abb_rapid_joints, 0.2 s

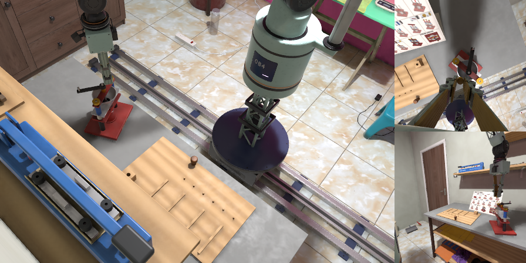R joints 27 41 101 2 39 5, 735 -346 297, 0 2 -100, -53 -85 -2, 21. Torso joints 273. Camera 1284 482 1262, -49 -34 -80, -65 76 7
MoveAbsJ [26.5,41.5,100.6,1.5,38.5,4.5], vmax, fine, tool0;
g_MoveTo 20.5;
Set_torso [273.2];

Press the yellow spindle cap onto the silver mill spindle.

MoveAbsJ [28.0,42.7,98.9,0.1,38.3,6.0], vmax, fine, tool0;
g_MoveTo 11.1;
